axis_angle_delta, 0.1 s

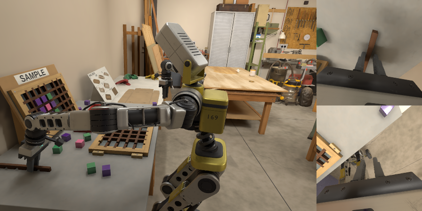R 249 -331 132, -1 0 -100, -22 -97 0, 23. L 600 425 21, 25 5 -97, -21 98 0, 23. Base. Camera -40 919 536, 24 -91 -35, -96 -27 3

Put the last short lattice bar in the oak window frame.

right position: 0.0 0.0 0.0
left position: 0.0 0.0 -0.2; rotation: 0.17 -0.89 -0.43 0.1
base: 0.0 0.0 0.0
